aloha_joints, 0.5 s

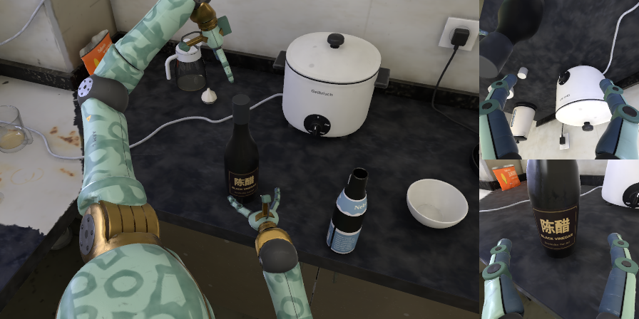R joints 45 -2 -67 100 33 -33 94, 325 265 105, 23 96 -17, 97 -23 0, 83, tips 0 -50 96, 0 49 97. L joints -26 100 69 81 96 -111 -95, 346 448 303, 27 -3 -96, 13 99 0, 75, tips 0 43 97, 0 -43 97. Torso joints 296. Camera 64 -225 763, 30 64 -71, 90 -43 -1
[-0.448, 1.753, 1.212, 1.421, 1.678, -1.944, -1.659, 0.90, 0.000, 0.043, 0.097, 0.000, -0.043, 0.097, 0.780, -0.038, -1.174, 1.752, 0.567, -0.579, 1.646, 1.00, 0.000, -0.050, 0.096, 0.000, 0.049, 0.097, 0.296]

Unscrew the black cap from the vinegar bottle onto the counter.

[-0.307, 2.029, 0.931, 1.392, 1.938, -2.016, -2.365, 0.90, 0.000, 0.043, 0.097, 0.000, -0.043, 0.097, 0.779, -0.037, -1.174, 1.750, 0.568, -0.578, 1.645, 1.00, 0.000, -0.049, 0.096, 0.000, 0.049, 0.097, 0.297]
